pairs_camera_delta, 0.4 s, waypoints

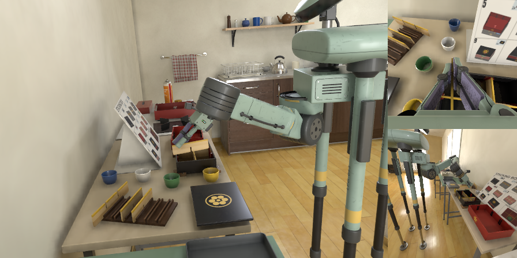R -53 53 1158, -66 75 5, -21 -25 94, 3. Base. Camera 1290, -7 -96 -28

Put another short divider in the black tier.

position x=+13 y=+2 z=+48 rotation rx=+1.0 ry=+6.8 rz=+1.6 grip=-3 | base forward=+0 left=+0 turn_left=+0.0
